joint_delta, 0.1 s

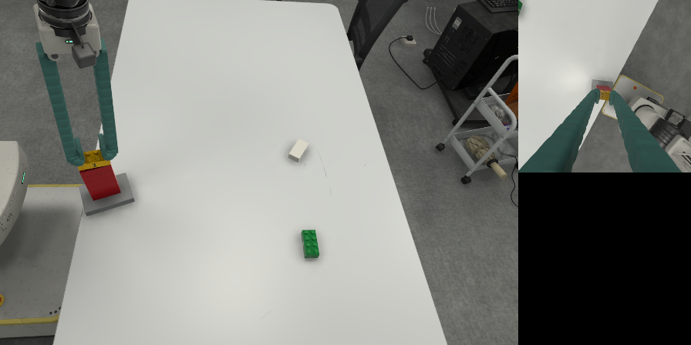R joints 9 1 113 -1 74 61, 538 -87 187, -14 0 -99, -93 -35 13, 32. Torso joints 178. Camera 785 -589 825, 12 56 -82, 99 -7 10

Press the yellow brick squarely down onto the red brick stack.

R495511506493497512501 T499
